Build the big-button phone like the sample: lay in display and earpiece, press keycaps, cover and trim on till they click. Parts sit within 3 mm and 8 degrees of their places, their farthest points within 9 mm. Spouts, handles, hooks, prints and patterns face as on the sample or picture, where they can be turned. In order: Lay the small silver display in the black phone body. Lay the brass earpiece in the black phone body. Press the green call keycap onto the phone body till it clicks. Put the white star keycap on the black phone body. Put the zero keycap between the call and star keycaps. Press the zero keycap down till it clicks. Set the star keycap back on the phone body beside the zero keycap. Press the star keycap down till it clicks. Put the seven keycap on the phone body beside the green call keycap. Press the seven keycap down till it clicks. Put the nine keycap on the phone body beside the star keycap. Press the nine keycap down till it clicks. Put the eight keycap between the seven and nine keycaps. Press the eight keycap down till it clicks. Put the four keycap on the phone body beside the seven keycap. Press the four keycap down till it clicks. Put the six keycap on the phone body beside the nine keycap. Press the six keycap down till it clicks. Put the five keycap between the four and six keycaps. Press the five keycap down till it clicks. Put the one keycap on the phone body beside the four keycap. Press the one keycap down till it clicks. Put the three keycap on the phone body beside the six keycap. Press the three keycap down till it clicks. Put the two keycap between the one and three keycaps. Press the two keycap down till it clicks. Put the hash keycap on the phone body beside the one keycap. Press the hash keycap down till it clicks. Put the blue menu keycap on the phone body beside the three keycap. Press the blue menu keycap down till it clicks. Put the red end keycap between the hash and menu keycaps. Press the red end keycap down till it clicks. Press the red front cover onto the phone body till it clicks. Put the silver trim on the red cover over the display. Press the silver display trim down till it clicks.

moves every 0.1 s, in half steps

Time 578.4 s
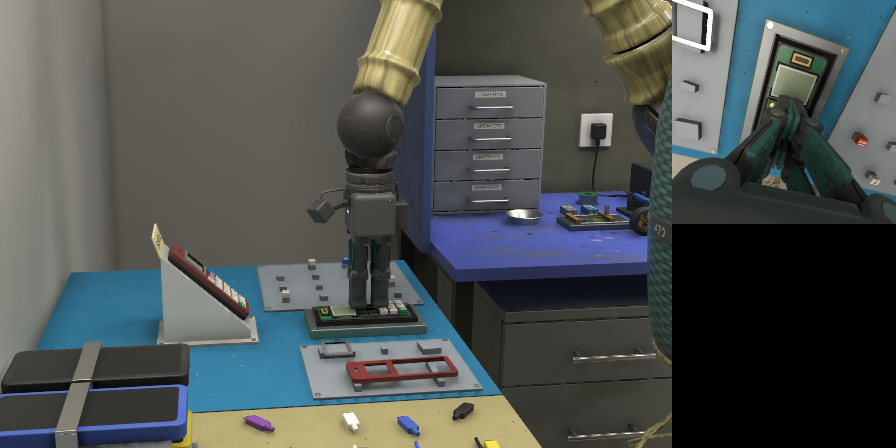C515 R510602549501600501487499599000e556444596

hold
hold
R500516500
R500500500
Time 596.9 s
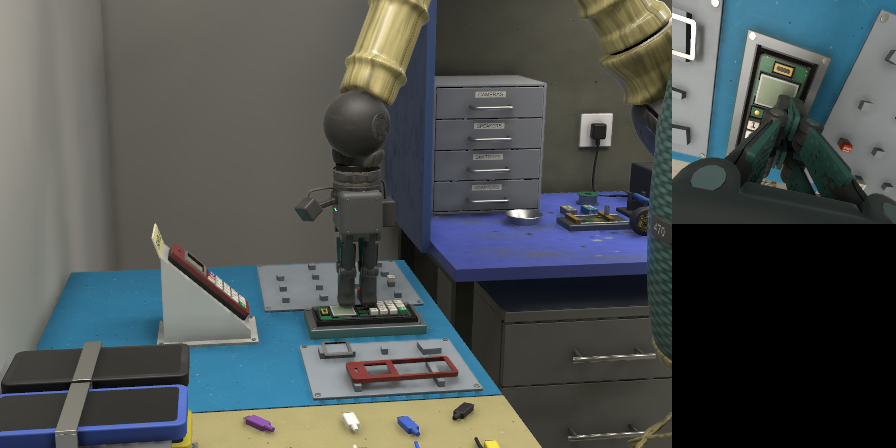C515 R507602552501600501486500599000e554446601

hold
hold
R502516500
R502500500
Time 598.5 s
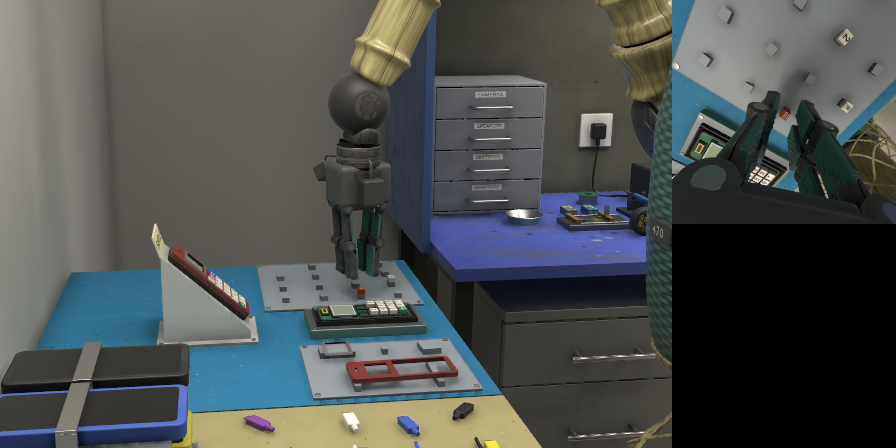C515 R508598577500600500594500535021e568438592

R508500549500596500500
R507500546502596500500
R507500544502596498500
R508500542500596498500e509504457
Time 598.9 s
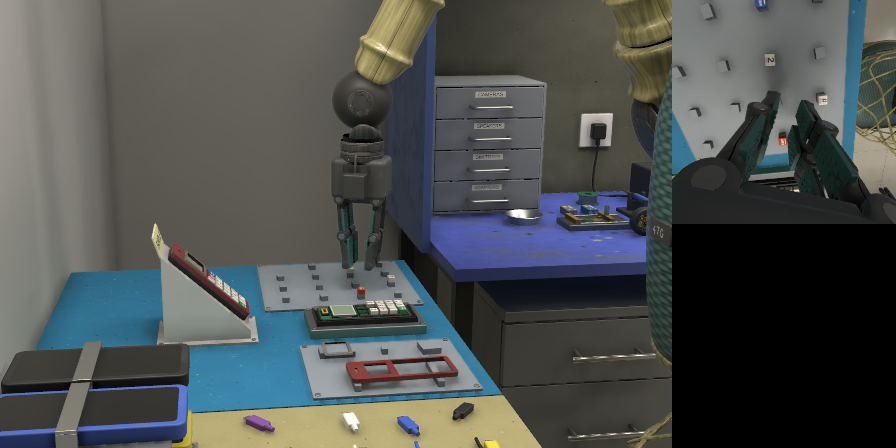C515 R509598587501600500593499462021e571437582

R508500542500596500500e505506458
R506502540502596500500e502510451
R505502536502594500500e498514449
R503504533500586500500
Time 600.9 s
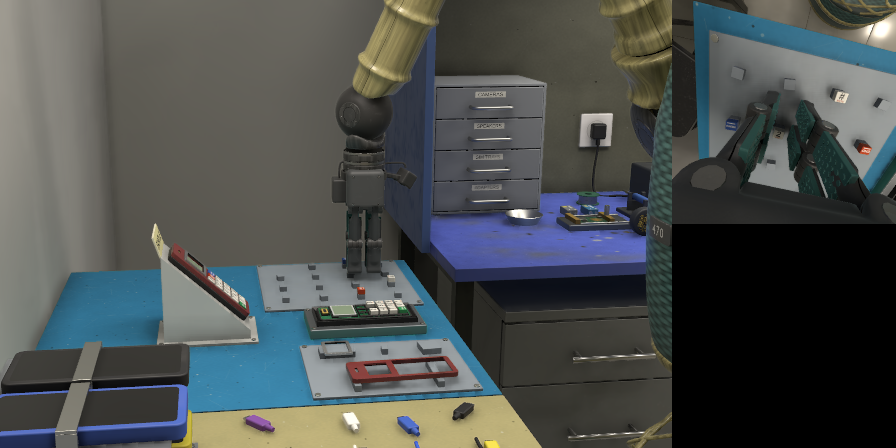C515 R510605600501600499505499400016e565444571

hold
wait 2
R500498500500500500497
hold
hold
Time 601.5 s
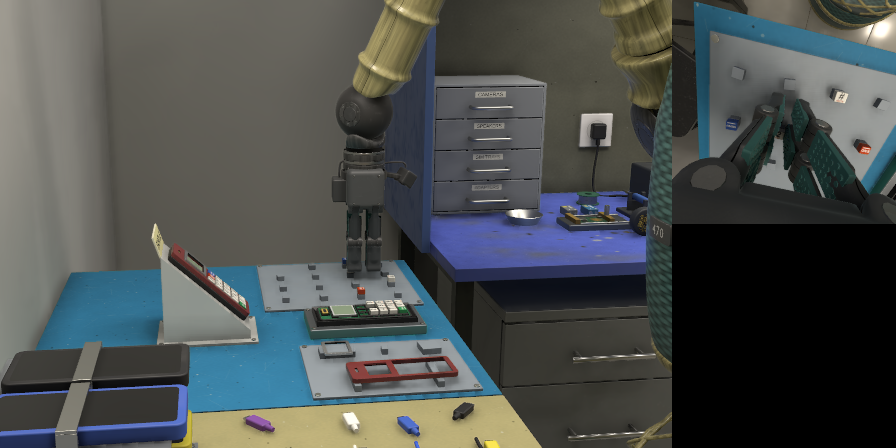C515 R510604600501600499505499400011e565443571

hold
R500492500
R500484498500498500500
R501478494500486500500
R500476488500472500500
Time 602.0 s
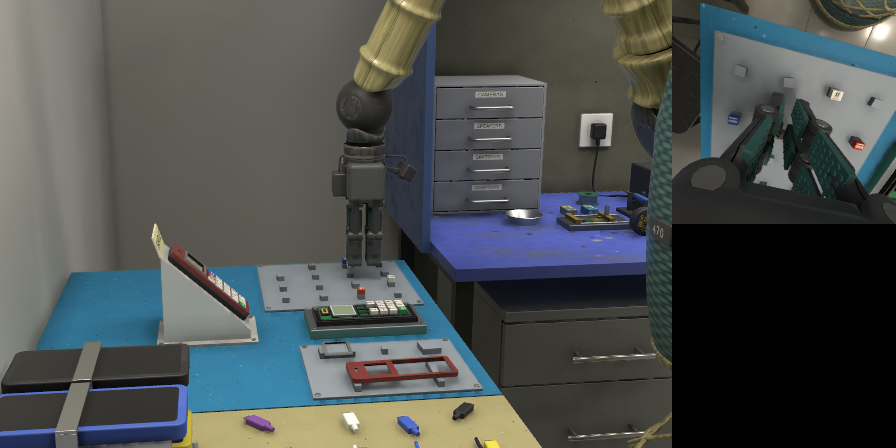C515 R510601600501600499509499400011e568442571

R501480476500454500500
R501484464500438500500
R501490457500422500500
R497496456500408500500e505486544
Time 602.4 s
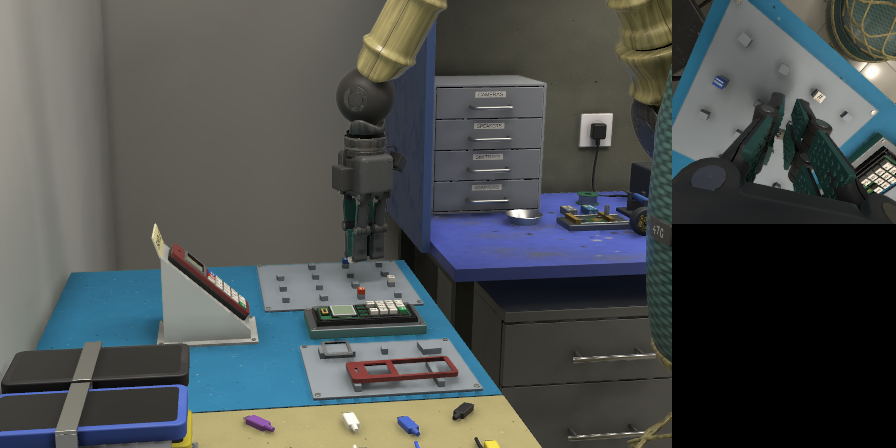C515 R510598593501600500553499415011e572438574

R495498456500404500500e498490551
R493500454500402500500e494492550
R494500452500404500500
R494500450500404500500
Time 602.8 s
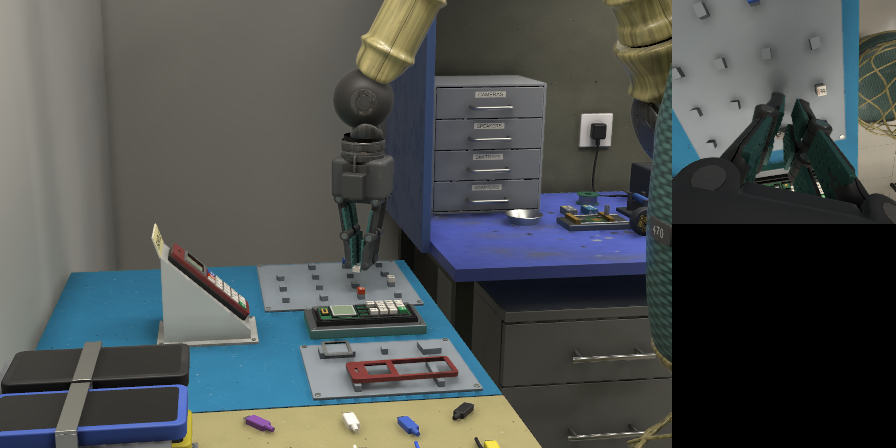C515 R509598583501600501596500473011e571437584

R492500449498404500500
R493500447498404500500
R493500445500404500500e477506542
R494498442500404500500e475510542
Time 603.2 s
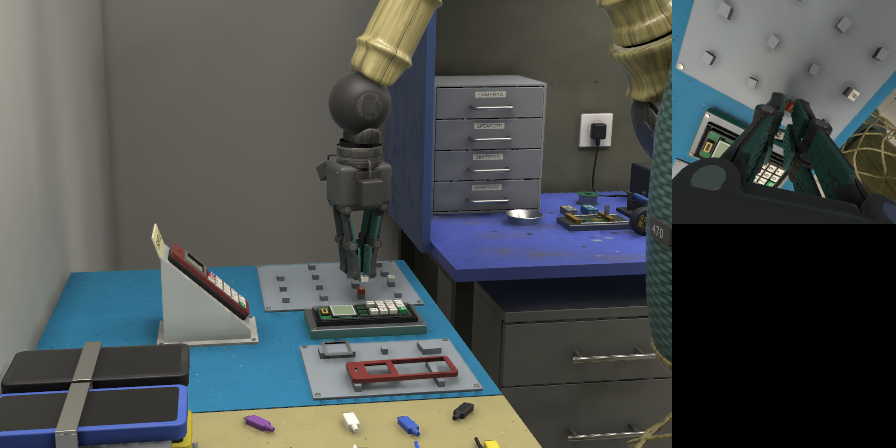C515 R507598571500600501589499545011e567438592

R496500440498402500500
R498502440498404498500
R498502438500408500500
R500502439500416500500
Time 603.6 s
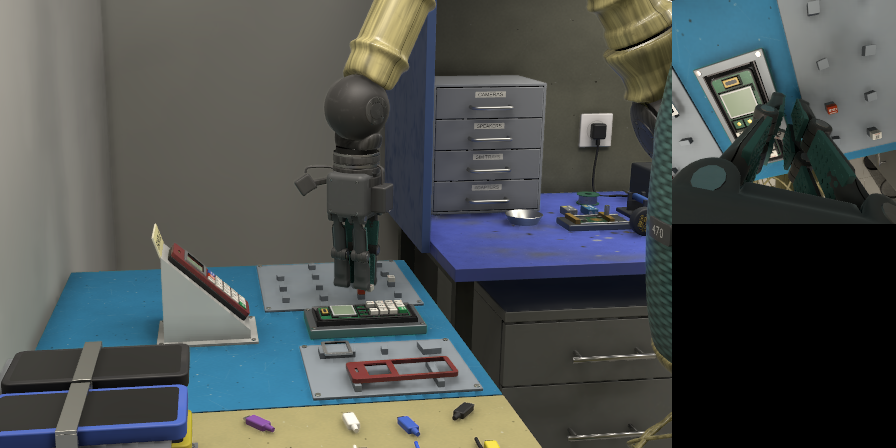C515 R506598558500600501535499593011e561441599

R503504447500428500500e466522526
R502506462498444500500e470520524
R503508476498462500500e479514514
R503506486500476500500
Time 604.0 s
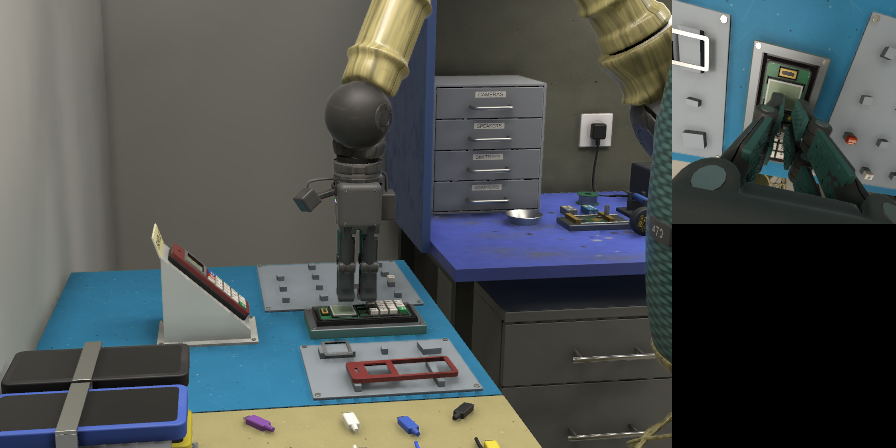C515 R507599549500600501492499600011e555445602

R501504494
R500502500498498500500
R500500500
hold
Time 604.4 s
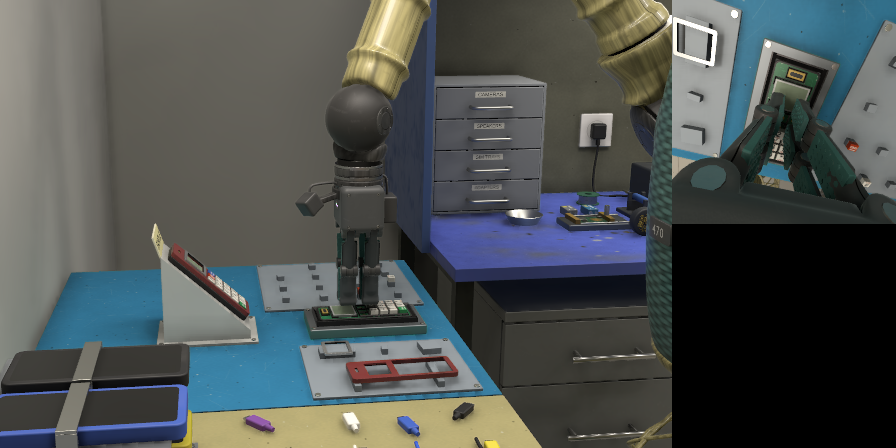C515 R507600549500600500486500599011e554446603

hold
hold
R500504500
R500508500
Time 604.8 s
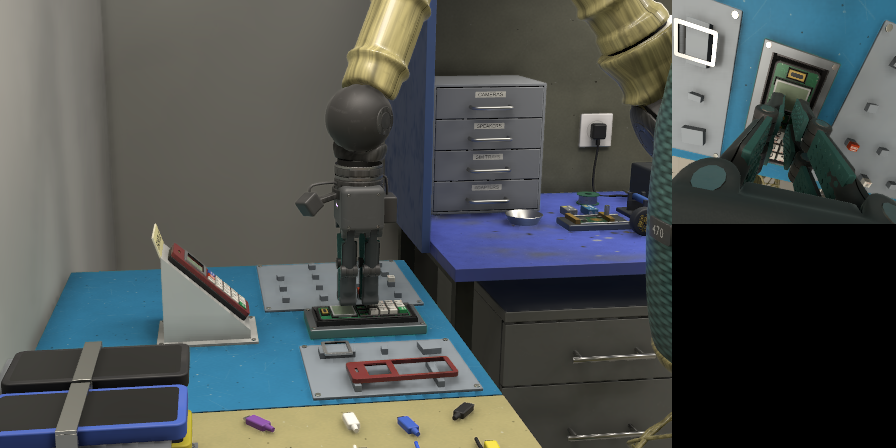C515 R507600548500600500487500599011e554446603

R498508500
R500506500
hold
hold
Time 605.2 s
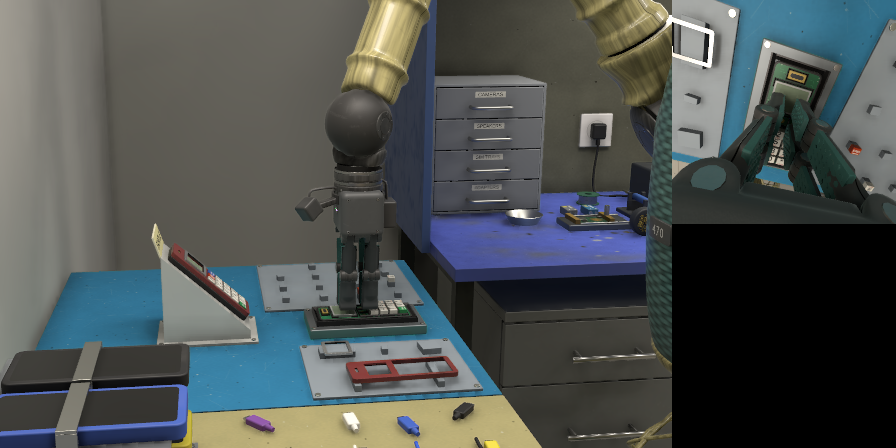C515 R507601548500600500487500599011e553447602

hold
R500500500502500500505
hold
R500500498
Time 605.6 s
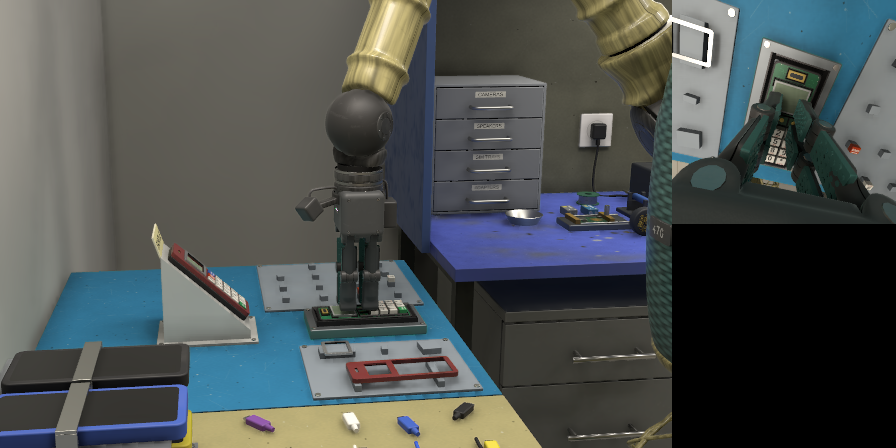C515 R507601548500600501487499599016e553446601

hold
R500498500
R502494500
R502494500500500500484
R502496500
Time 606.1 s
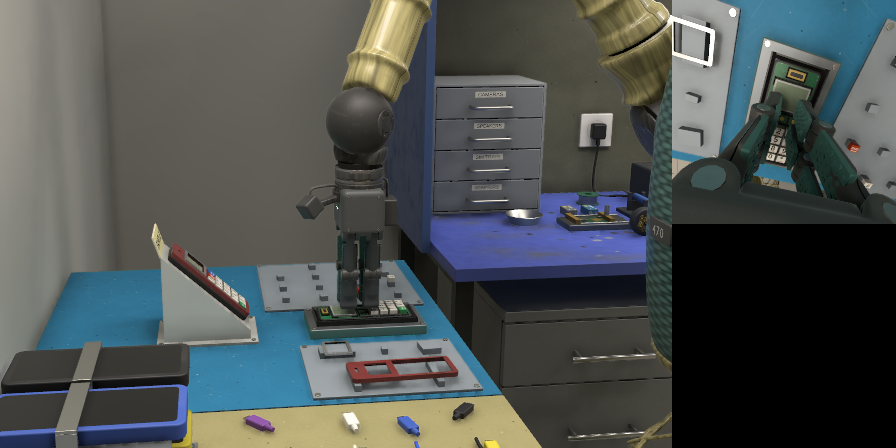C515 R507601549500600501487499599016e554446602

hold
hold
R500502498
R502506500
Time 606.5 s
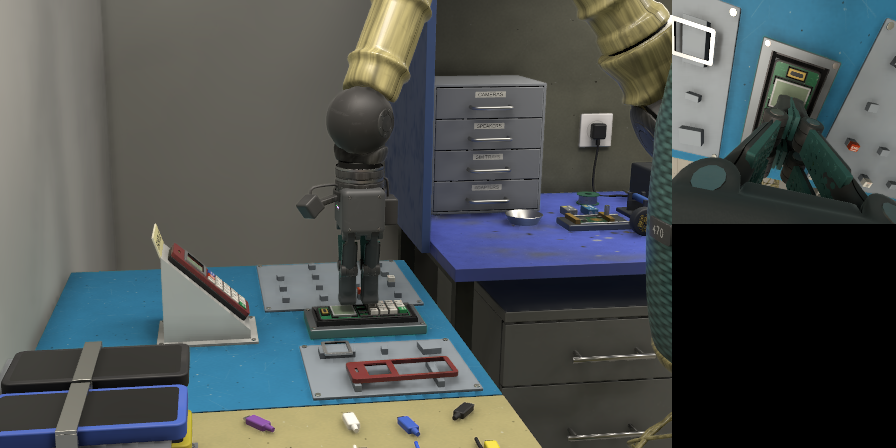C515 R507601548500600501487499599000e554446602

R502510500
R502510500
R502516500
R502530500
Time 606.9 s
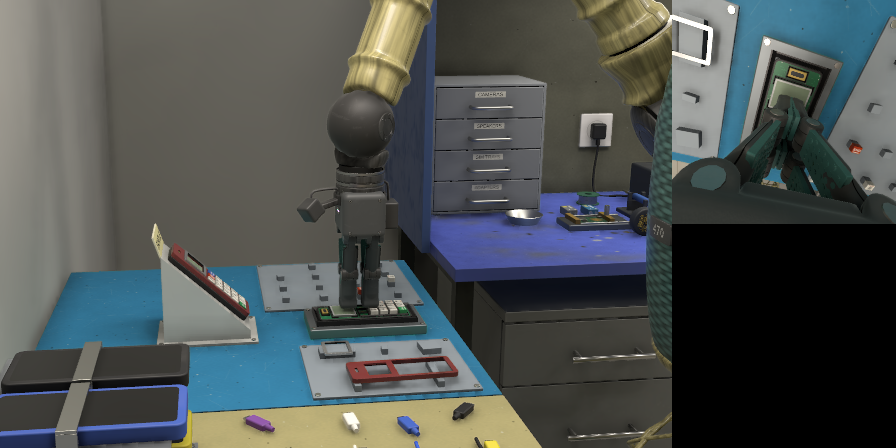C515 R507602549500600501487499599000e553447601

R502534500
R502534500
hold
hold
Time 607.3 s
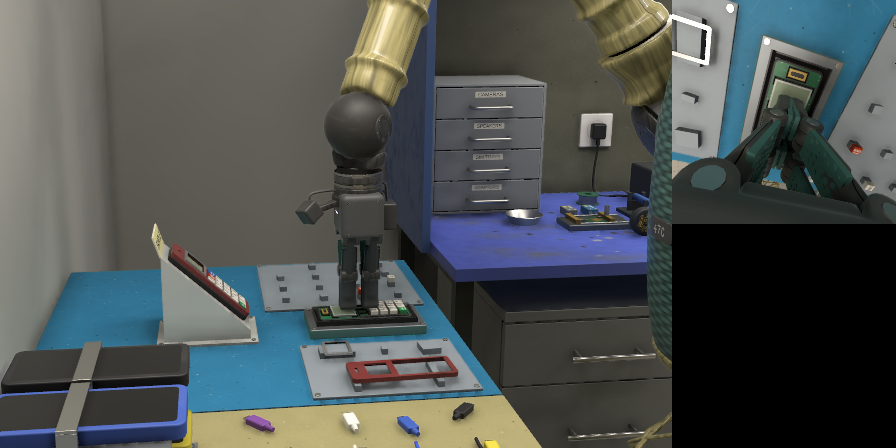C515 R507602549502600501487499599000e552447601

R502516500
R502500500
R502490500
R502484500500502502515
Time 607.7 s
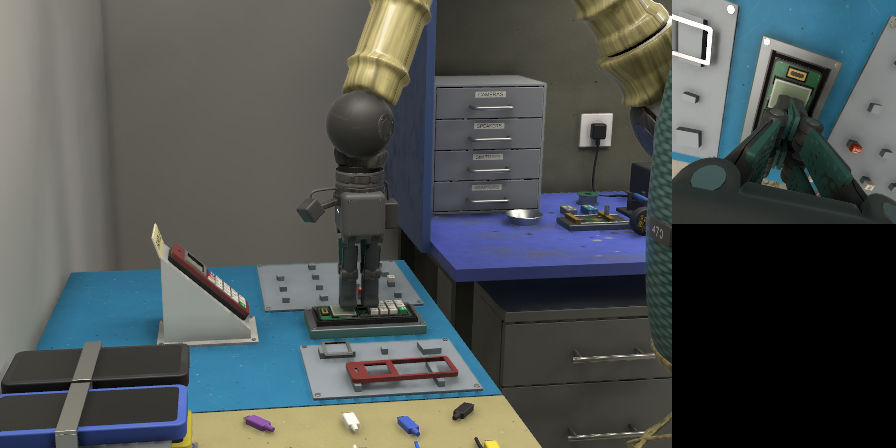C515 R507601549500600501487499599000e554446601

R504482511500514500500
R507488526500532500500
R510492539500552502500e530478494
R513494548500568502500e536476485
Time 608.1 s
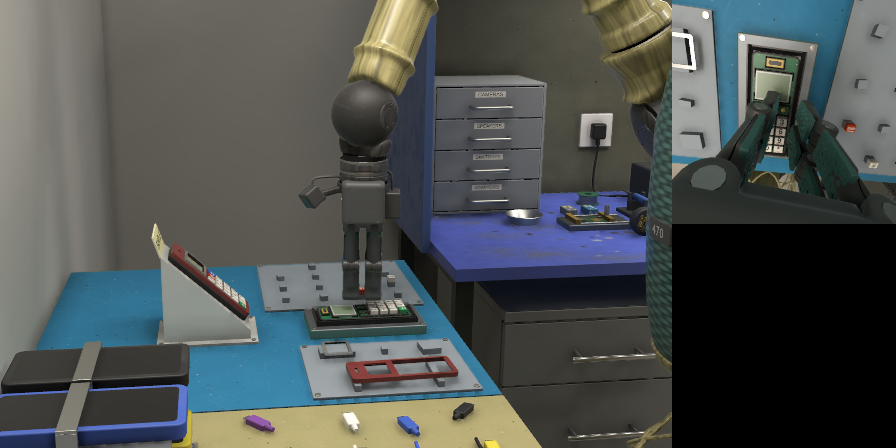C515 R509599554500600501510499599021e559442601

R516496552500586500500e542474466
R517500555502598500500e545476452
R520500553502604500500e544480446
R522498552502606502500e542484445
